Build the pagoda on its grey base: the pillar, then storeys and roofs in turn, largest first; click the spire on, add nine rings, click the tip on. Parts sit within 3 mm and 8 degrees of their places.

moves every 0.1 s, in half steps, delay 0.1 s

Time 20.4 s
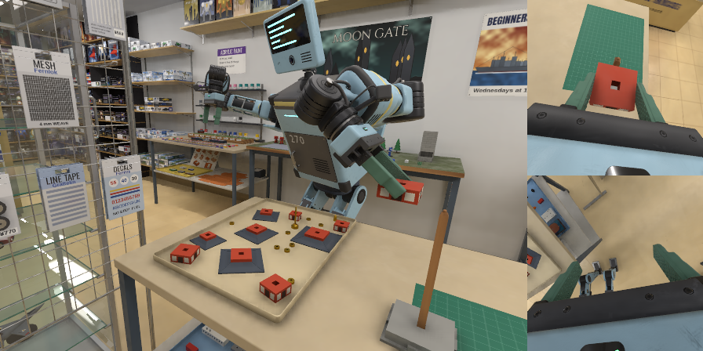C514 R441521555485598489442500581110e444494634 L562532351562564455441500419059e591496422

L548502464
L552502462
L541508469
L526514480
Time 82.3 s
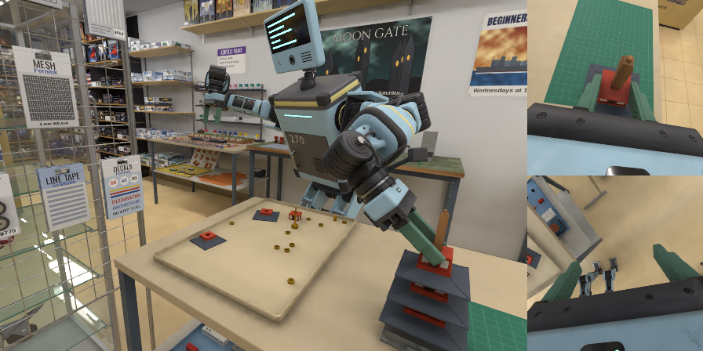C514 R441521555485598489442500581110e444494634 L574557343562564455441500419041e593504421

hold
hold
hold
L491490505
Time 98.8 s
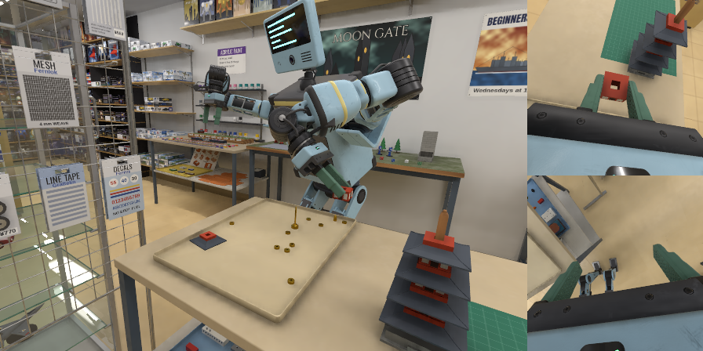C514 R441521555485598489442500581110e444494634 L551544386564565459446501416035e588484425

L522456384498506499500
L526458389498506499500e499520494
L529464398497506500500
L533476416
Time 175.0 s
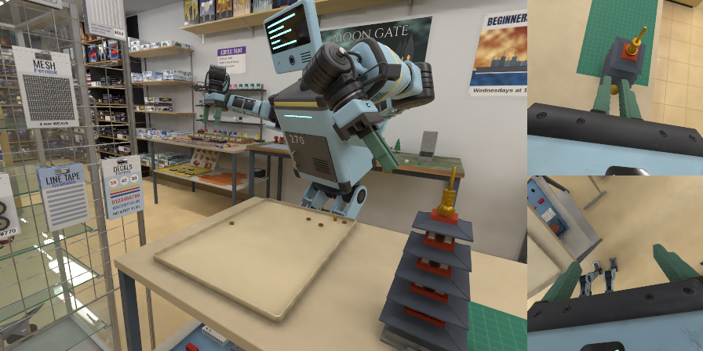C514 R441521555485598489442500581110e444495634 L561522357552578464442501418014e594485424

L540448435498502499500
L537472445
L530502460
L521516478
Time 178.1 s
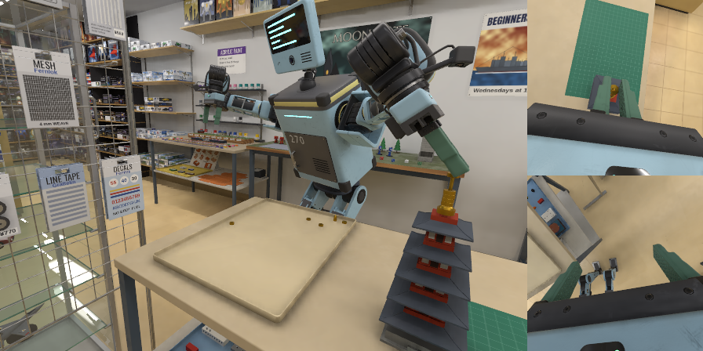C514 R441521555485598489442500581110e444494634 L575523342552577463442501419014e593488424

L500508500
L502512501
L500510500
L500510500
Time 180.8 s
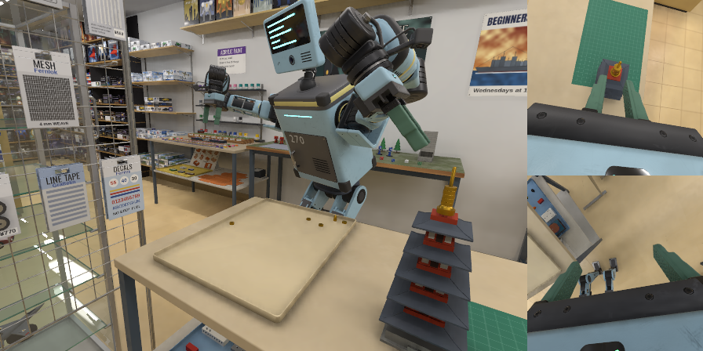C514 R441521555485598489442500581110e444494634 L562512355552577463441500419027e592483425

L481538593500498500500e552504499
L490562600
L492574605
L492580607e535518498
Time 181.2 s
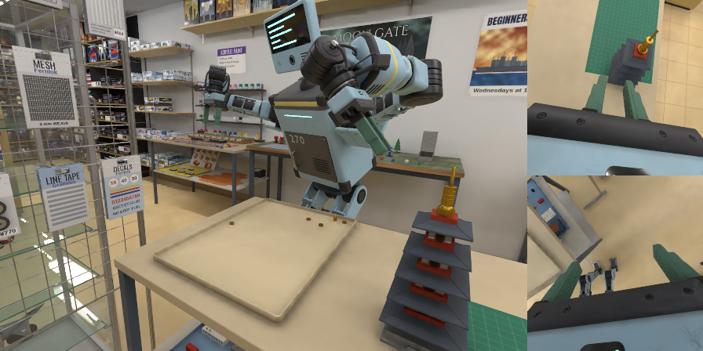C514 R441521555485598489442500581110e444494634 L559524377552576462442499419027e603486424

L493582610503496500500e521510499
L494582611e508516496
L493584610e497520495
L494584609502498501500
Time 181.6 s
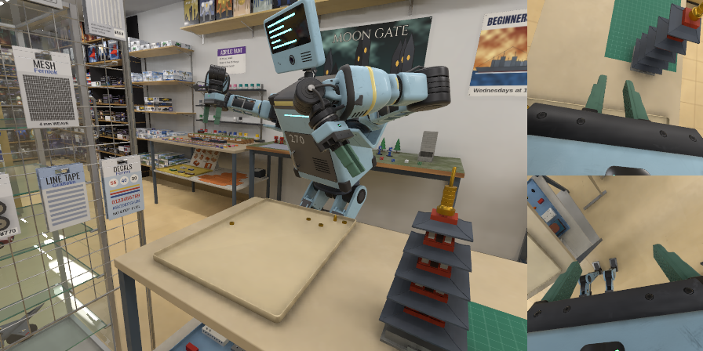C514 R441521555485598489442500581110e444494634 L557541400553576463443500418027e605489424

L494582609
L494582611
L494582611501496498500e448518494
L493582610e433516497
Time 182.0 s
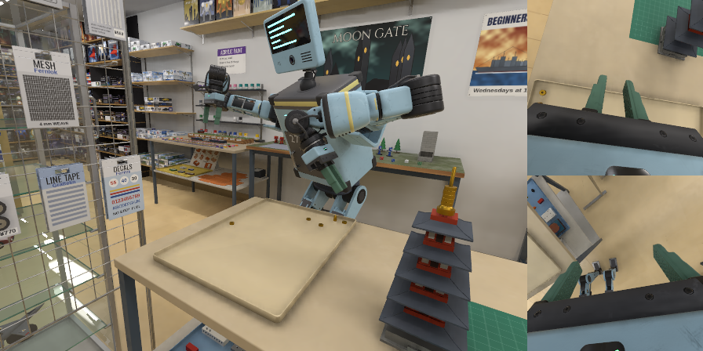C514 R441521555485598489442500581110e444494634 L556558424553576463443499418027e597493422

L493582610
L494582606502498501500
L494582593
L497574570
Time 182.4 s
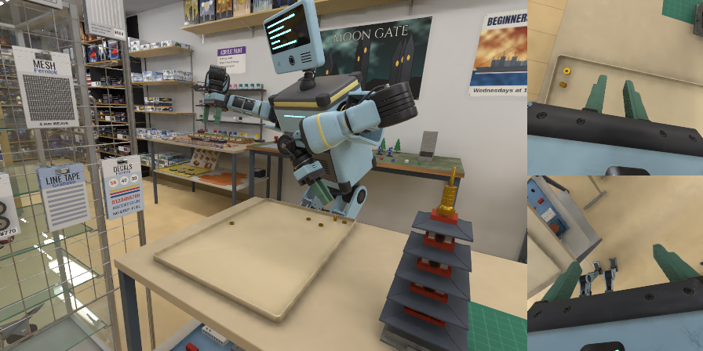C514 R441521555485598489442500581110e444495634 L554576446553576463444499417027e580501423

L498562540503498500500
L499542517
L501518506
hold
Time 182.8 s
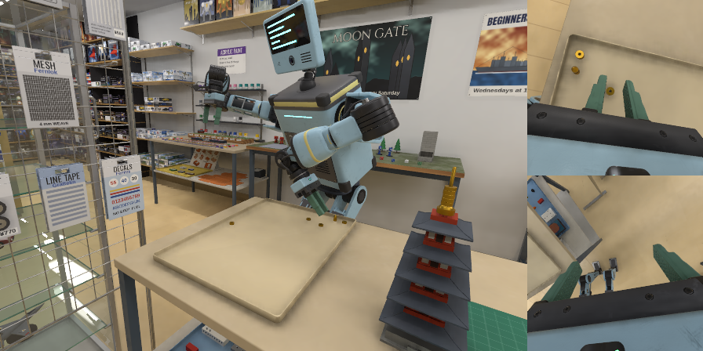C514 R441521555485598489442500581110e444495634 L554585452554576464445500417027e574506424

hold
L500504500
L500520500
L503536500
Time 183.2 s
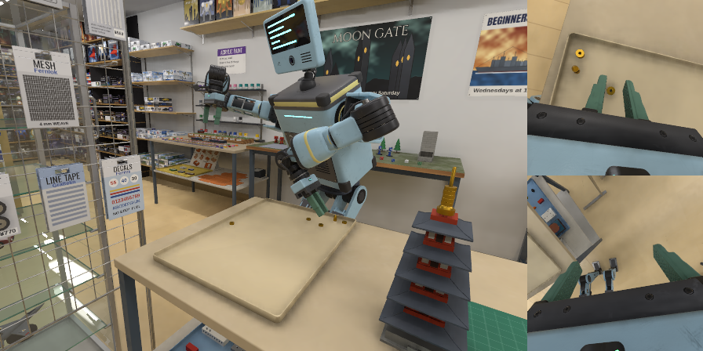C514 R441521555485598489442500581110e444495634 L554586452554577465445500417027e574508424

L501542498e490518502
L500538500e489518504
L500522500e492510504
hold
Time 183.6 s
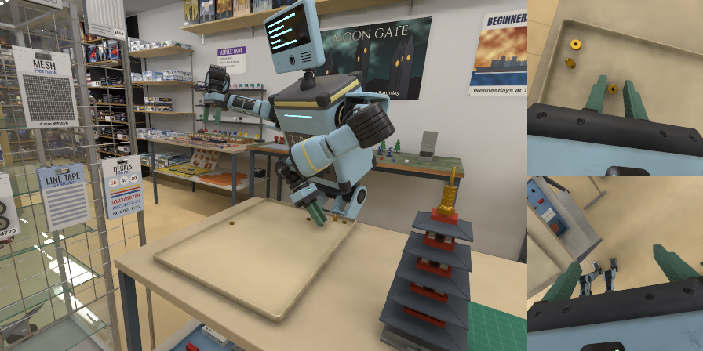C514 R441521555485598489442500581110e444494634 L554594452554576465445500417027e572511425

L500500500
hold
L500500500500500500473
hold
hold
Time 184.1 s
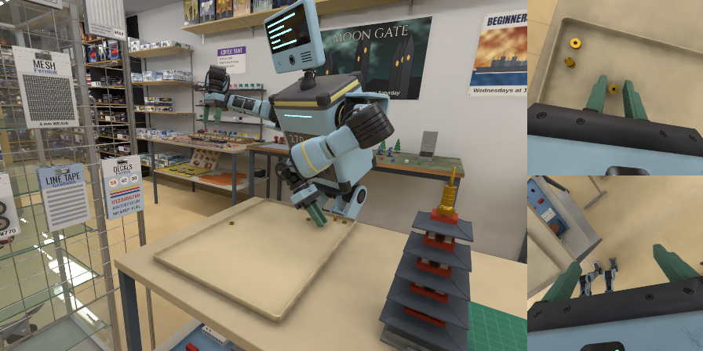C514 R441521555485598489442500581110e444494634 L554594452554577465445500417014e572511425

hold
L500496500
L500476497
L500452490
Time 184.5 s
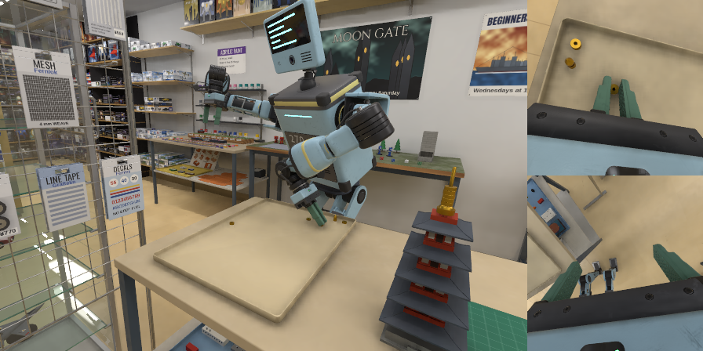C514 R441521555485598489442500581110e444494634 L554592451554577464445500417014e573510424

L506434464
L510422434
L514420410
L514422398e586454493
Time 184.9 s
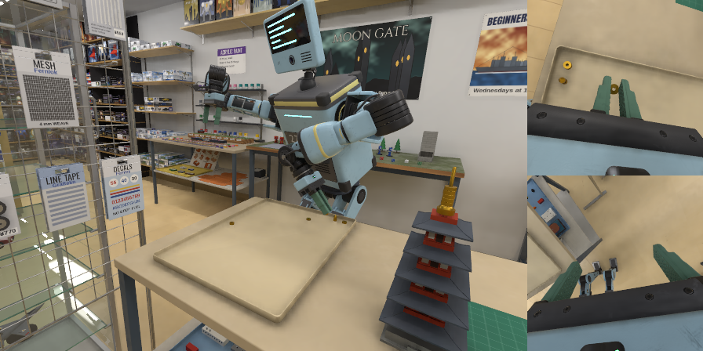C514 R441521555485598489442500581110e444494634 L556576438553577465445500417014e587501422

L515424393498502499500e580460500
L513422392
L515422391498502499500
L515424391
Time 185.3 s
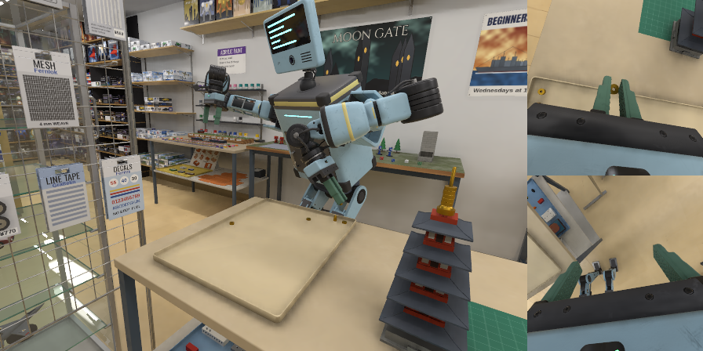C514 R441521555485598489442500581110e444494634 L559559415553577464444500417014e603494423

L515424391
L513424392497502500500e525480507
L513422392e512474507
L513422392498502499500
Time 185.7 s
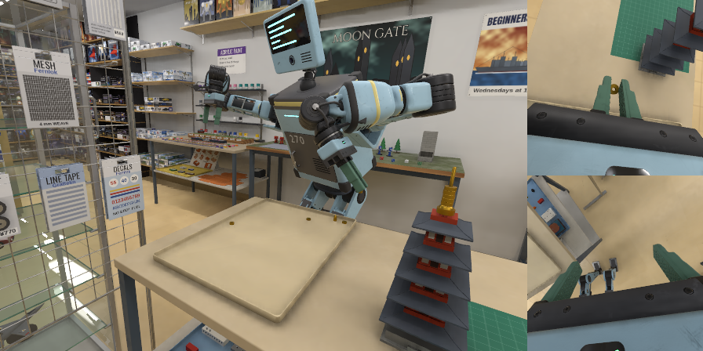C514 R441521555485598489442500581110e444495634 L562542391553577464444500417014e610490424

L513422389
L513424389498502499500
L512422391497504500500
L513424392
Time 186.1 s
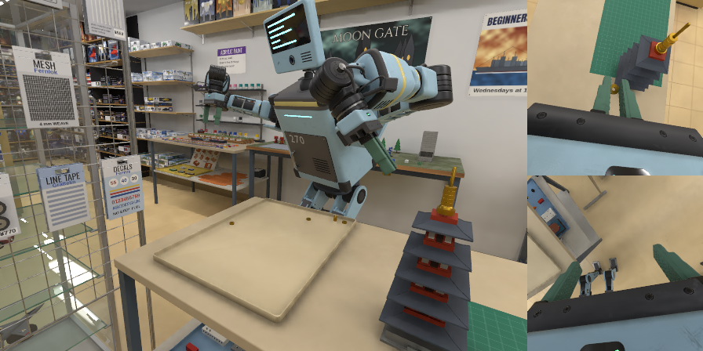C514 R441521555485598489442500581110e444494634 L566525368552577464443501418014e605486425

L514436400e445474504
L512450412e437480505
L514474429e446494503
L517504447
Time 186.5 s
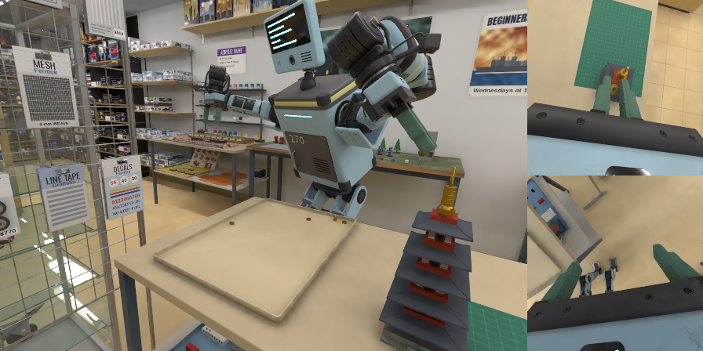C514 R441522555485598490442500581110e444495634 L569515349552577464443500418014e593482425

L514514467
L506510487
hold
hold
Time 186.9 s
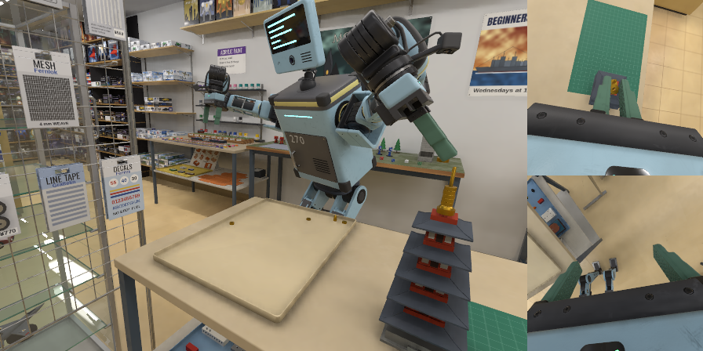C514 R441521555485598489442500581110e444495634 L571517345552577463442500418014e591484425

L500500500
L505500494
L512500489
L514502489
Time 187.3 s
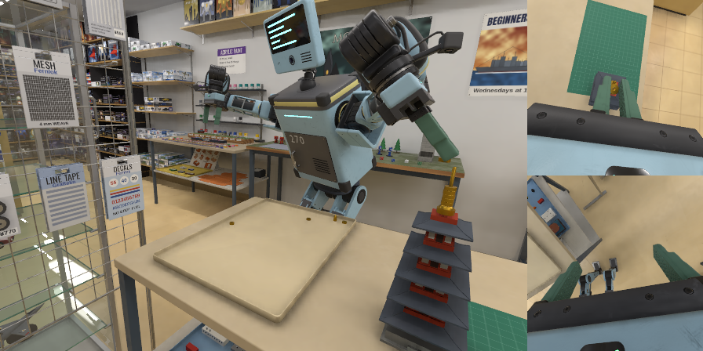C514 R441521555485598489442500581110e444495634 L573516344552577463442500418014e591484425

L514502489
L509504492
hold
L500504500
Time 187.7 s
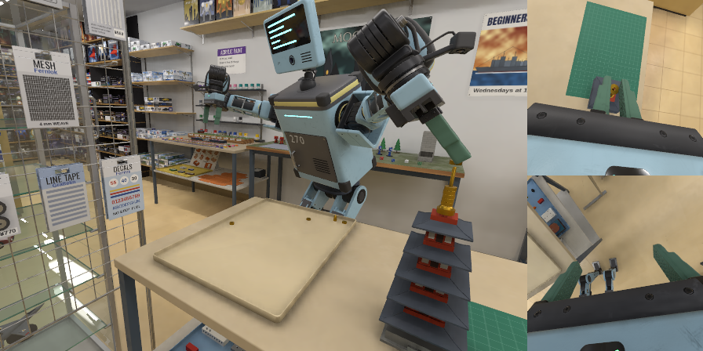C514 R441521555485598489442500581110e444495634 L575517342552576462442500418014e591485425

hold
hold
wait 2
L500502500
L500504500
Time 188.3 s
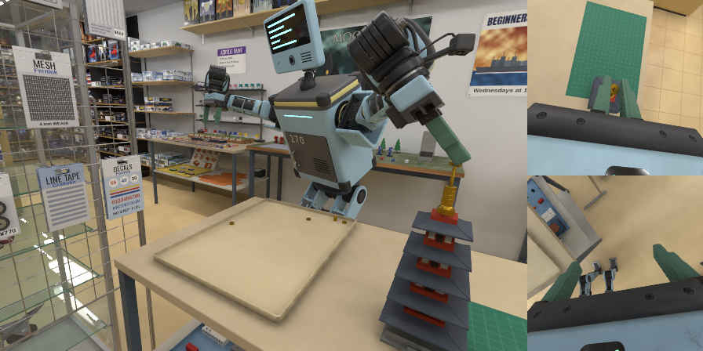C514 R441521555485598489442500581110e444495634 L575518342552576462442500418014e592485425

L500506500
L500508500
L500508500
L500508500
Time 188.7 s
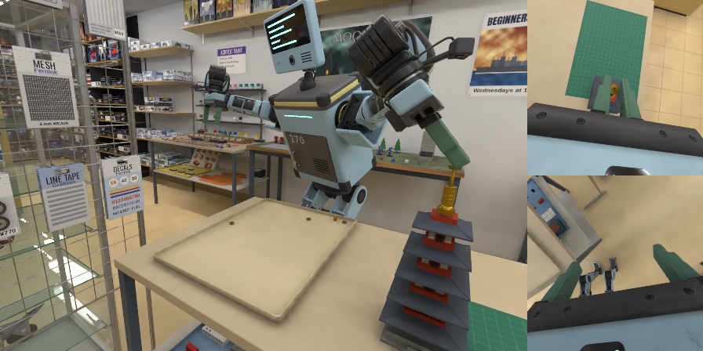C514 R441521555485598489442500581110e444495634 L575519342552576462442500418014e592486424

L500510500
L500510500
L500510500
L500510500
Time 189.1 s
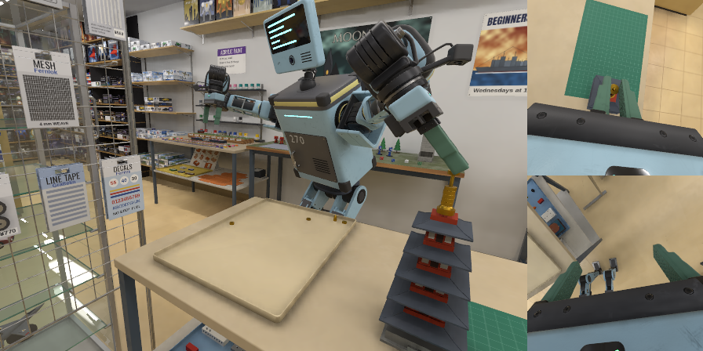C514 R441521555485598489442500581110e444495634 L575521342552576462442500418014e593486424

L500510500
L500510500
L500510500
L500510500
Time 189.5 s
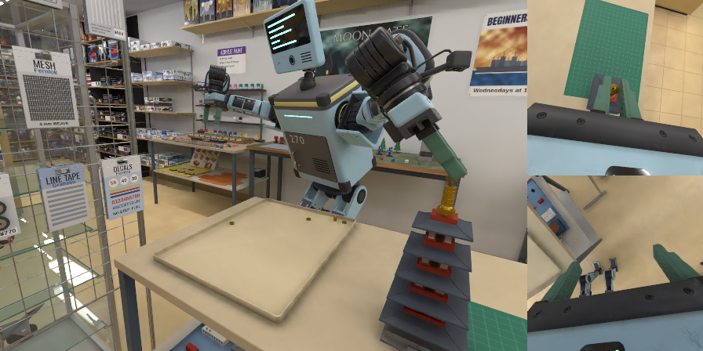C514 R441521555485598489442500581110e444495634 L575524342552576462442500418014e593487424

L500510500
L500510500
L500510500
L499508502
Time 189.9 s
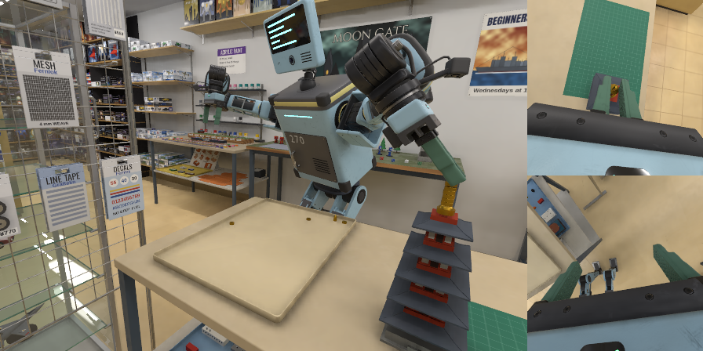C514 R441521555485598489442500581110e444495634 L575526342552576462442500418014e594488424

hold
L501500498
hold
hold
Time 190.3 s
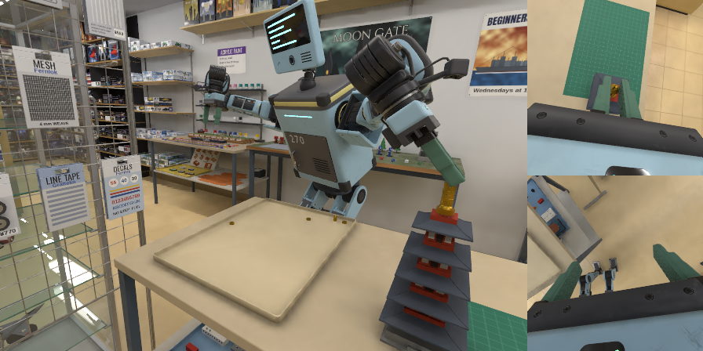C514 R441521555485598489442500581110e444495634 L575526342552576462442500418014e594488424

hold
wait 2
L500500500500500500513
hold
hold
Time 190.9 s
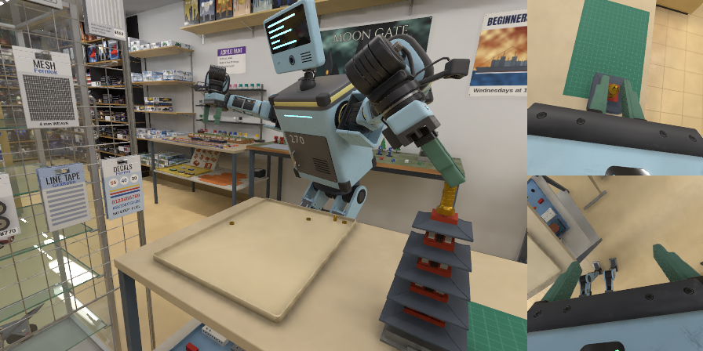C514 R441521555485598489442500581110e444495634 L575526342552576462442500418027e594488424

L500500500
L495494503
L483476512
L469460526
L458452545
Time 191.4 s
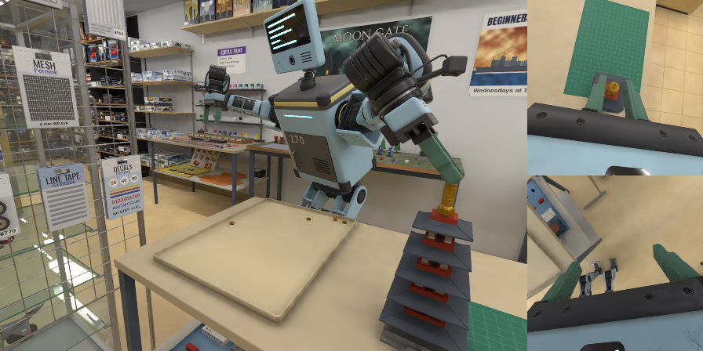C514 R441521555485598489442500581110e444495634 L572522344552577462442499418027e593486424

L457464563
L465500577
L478532588e547502500
L482550599e550510499
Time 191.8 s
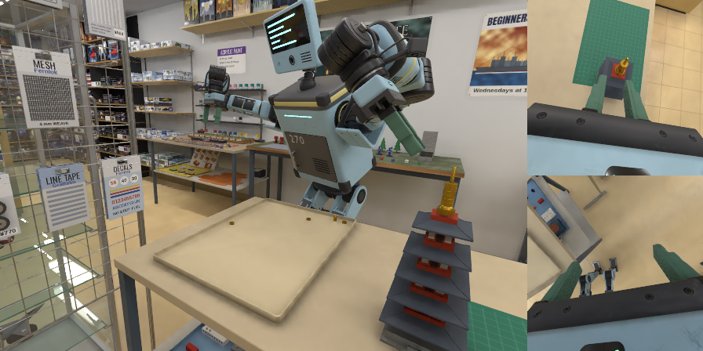C514 R441521555485598489442500581110e444495634 L564518359552576462442499419027e599484425

L480562610e541518497
L479568614e528518497
L480568616503498500500
L482568617503496500500
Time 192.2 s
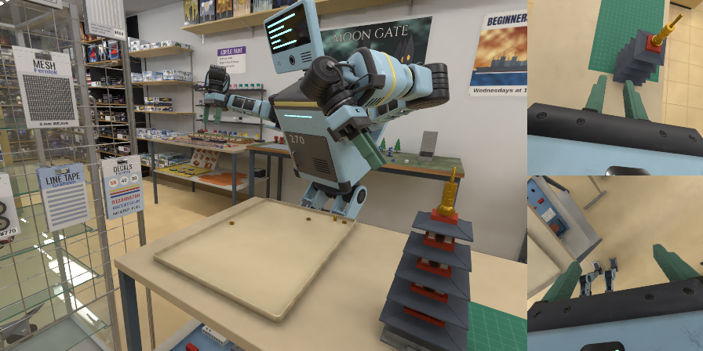C514 R441521555485598489442500581110e444495634 L559531382552576461442499419027e606488424

L480568616
L480568616
L480568616e468512495
L480568616e454508496
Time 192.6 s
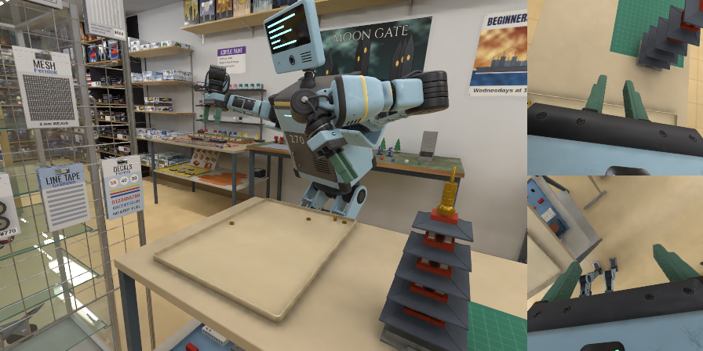C514 R441521555485598489442500581110e444494634 L555546407553576462443499418027e602491423

L479568617e440510498
L479570617503496500500e429516499
L479570617e417508504
L480568616e401504514
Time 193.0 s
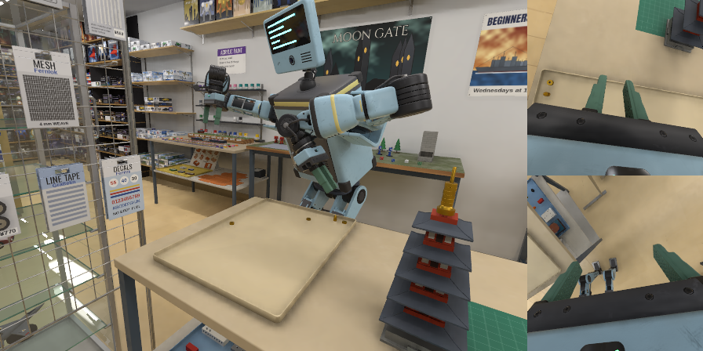C514 R441521555485598489442500581110e444494634 L551560432553576463443499418027e586493423

L480568616502498501500e397514519
L483570610
L484570598
L488564568503498500500
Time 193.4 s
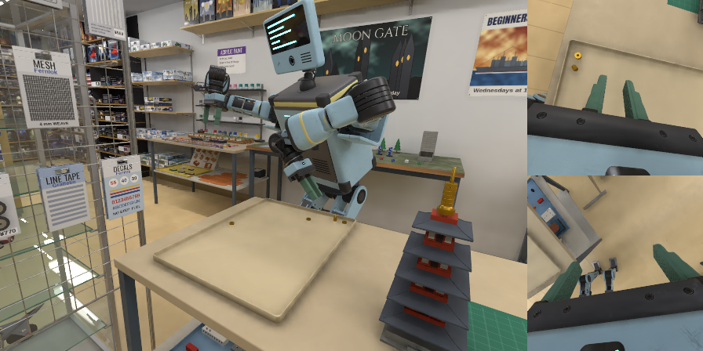C514 R441521555485598489442500581110e444495633 L547574456553576463444499417027e564499428

L495558537
L500536516
L501514506
hold
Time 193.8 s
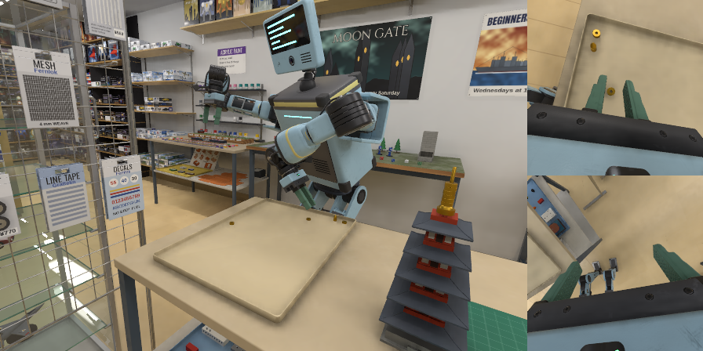C514 R441521555485598489442500581110e444495633 L546584463553577464444500417027e559505430

hold
L498520499
L500540497
L501546498
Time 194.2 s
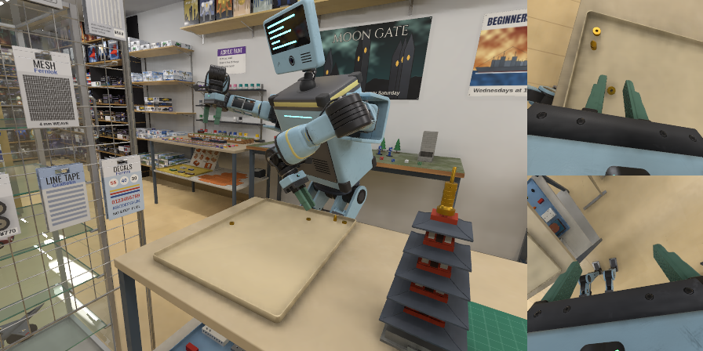C514 R441521555485598489442500581110e444495634 L546587463553577464445500417027e558508430

L500538500
L500524500
hold
hold
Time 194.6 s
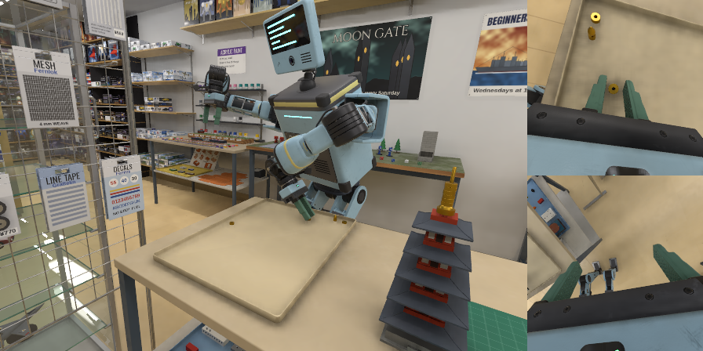C514 R441521555485598489442500581110e444495634 L546594463554577464445500417027e557512431

hold
L500500500500500500473
hold
hold
hold
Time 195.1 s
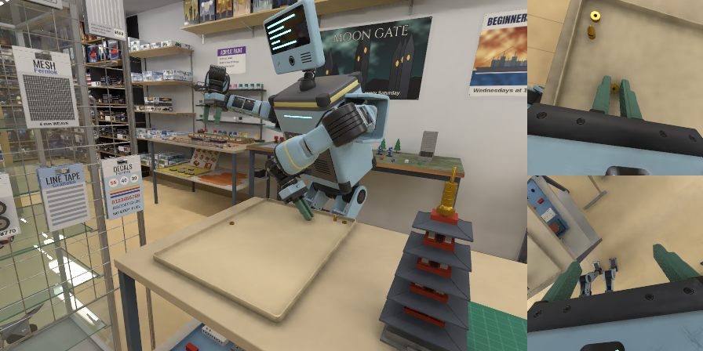C514 R441521555485598489442500581110e444495634 L546594463553577464444500417014e557512431

L501486498e504486498
L501464496e508470496
L505444478e530458486
L511432449e556448476
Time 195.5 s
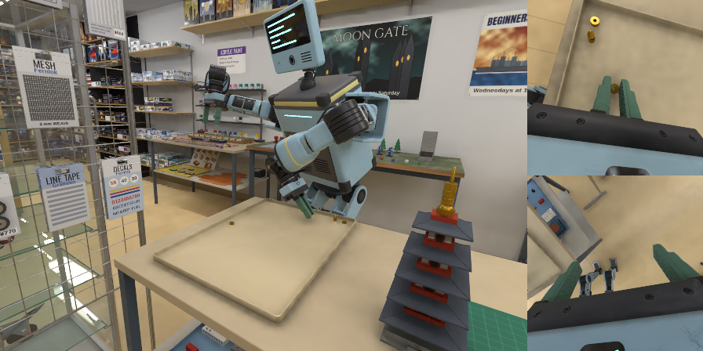C514 R441521555485598489442500581110e444494634 L546589462553577464444500417014e560506429

L515426422
L519428404
L522430394
L522430391
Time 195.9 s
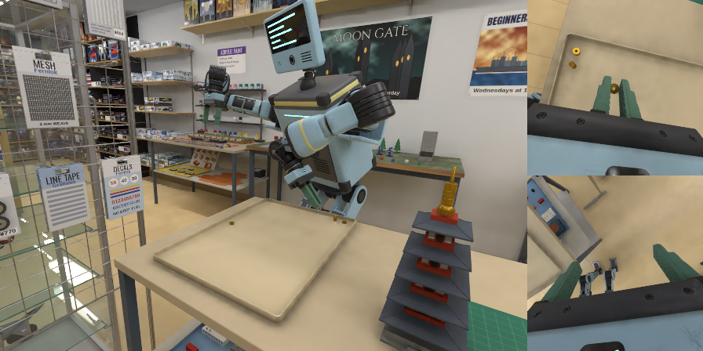C514 R441521555485598489442500581110e444494634 L549573444553577465445500417014e580495424

L522430391500502500500e590470494
L522432391e581474499
L522432391e570478503
L522430391
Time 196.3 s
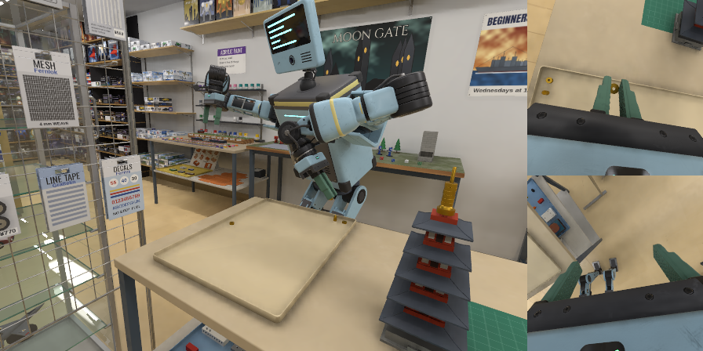C514 R441521555485598489442500581110e444494634 L554558421553577465444501417014e598490423

L522430391498502499500
L520430390
L520430390e521484506
L520430390497502500500e512478507
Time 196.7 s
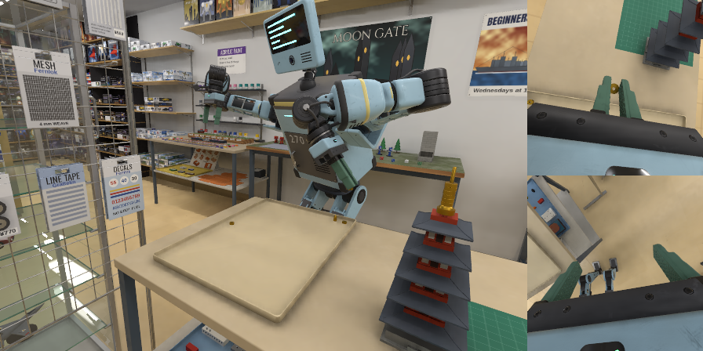C514 R441521555485598489442500581110e444495634 L559543397553577465444501417014e607488424

L519430389
L519430389
L520430390e477494499
L520430390
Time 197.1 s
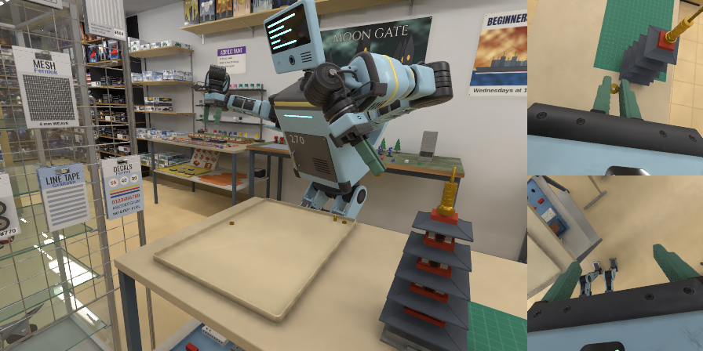C514 R441521555485598489442500581110e444494634 L564527373552578465443501418014e605485425

L519440397497504497500
L516450407
L517466419
L519494438
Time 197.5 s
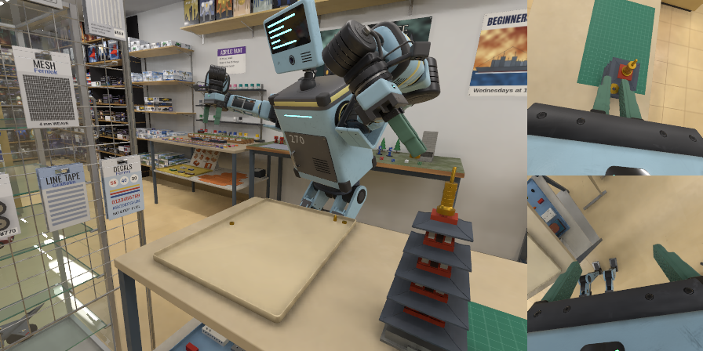C514 R441521555485598489442500581110e444494634 L568515352552577464442501418014e594483425

L517516460
L511514480
L502504494
hold
